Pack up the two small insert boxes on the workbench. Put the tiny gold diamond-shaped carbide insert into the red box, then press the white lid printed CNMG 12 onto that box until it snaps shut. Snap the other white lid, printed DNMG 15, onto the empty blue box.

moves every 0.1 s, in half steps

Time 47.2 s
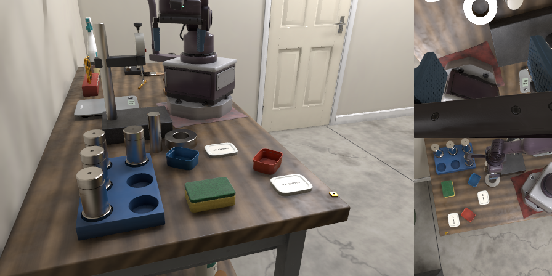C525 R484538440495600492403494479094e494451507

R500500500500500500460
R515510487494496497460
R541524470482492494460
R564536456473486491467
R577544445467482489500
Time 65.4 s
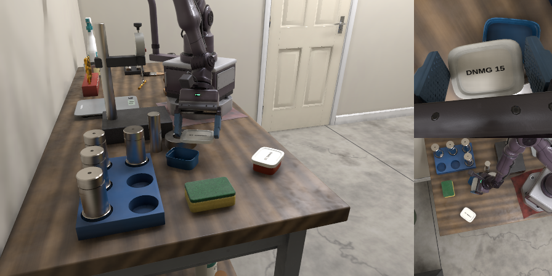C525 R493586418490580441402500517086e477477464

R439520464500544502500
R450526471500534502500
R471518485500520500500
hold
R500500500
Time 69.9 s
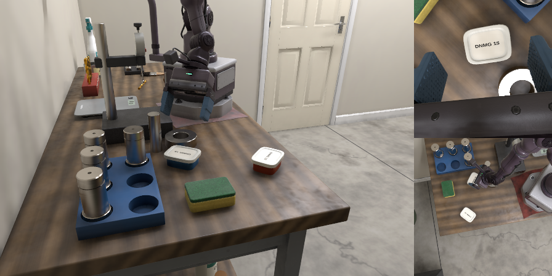C525 R487573420477580445407500538094e482466475

hold
hold
hold
hold
hold
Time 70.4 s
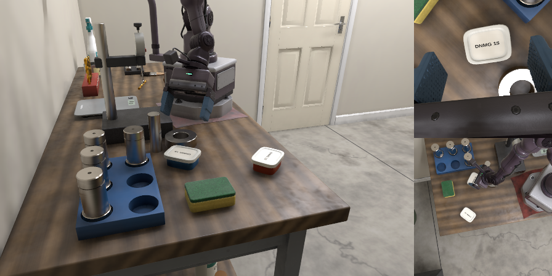C525 R487573420477580444407500538094e482466475

done
